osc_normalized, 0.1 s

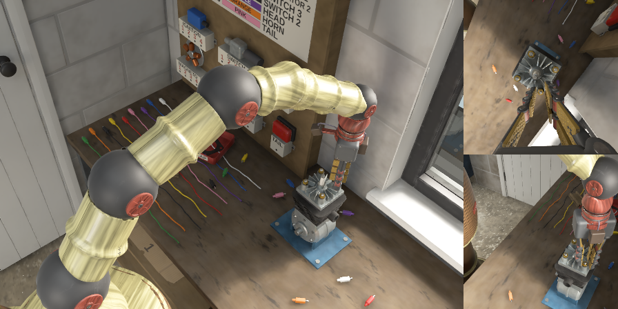R 620 -407 257, 1 0 -100, 100 6 1, 20. Base. Camera -320 -410 1306, 65 21 -73, 32 -95 2

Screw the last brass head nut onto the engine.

[-0.001, -0.002, -0.001, -0.006, -0.003, 0.336, 0.70, 0.000, 0.000, 0.000]
